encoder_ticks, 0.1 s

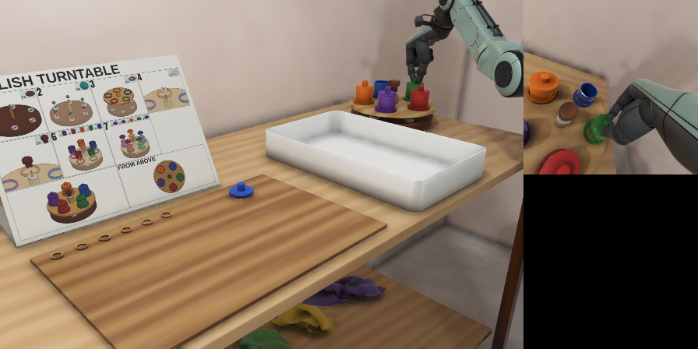R joints 34 29 91 2 -83 -3, 651 -347 933, 0 0 -100, 86 -50 0, 2, tips 19 41 148, 21 70 150, 8 54 76, -13 51 68. Torso joints 645. Base. Camera -123 1044 1245, 67 -64 -38, -69 -72 -1
2429,2382,3083,2070,1098,2015,2,19,41,148,21,70,150,8,54,76,-13,51,68,645,0,0,2048

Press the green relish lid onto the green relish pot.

2429,2385,3086,2070,1093,2015,0,22,53,145,23,58,146,8,54,76,-13,51,68,645,0,0,2048
